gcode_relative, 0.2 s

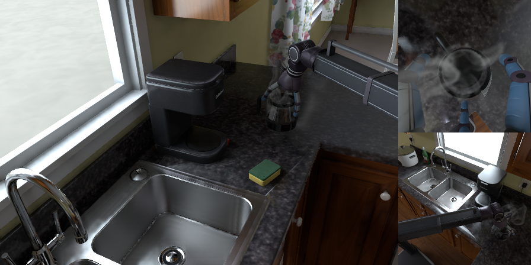R 637 706 1040, 29 27 -92, 44 -89 -12, 140, tips 0 -78 147, 68 39 147, -68 39 147. Camera -589 401 1705, 73 41 -55, 46 -89 -6

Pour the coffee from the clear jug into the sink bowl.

G91 G1 X1.2 Y2.8 Z-6.7 A-7.0 B2.7 C-0.3 S136.3
M100 (thumb) 0.0 3.9 -0.1
M100 (index) -1.6 -0.9 -0.3
M100 (middle) 1.5 -0.9 -0.3
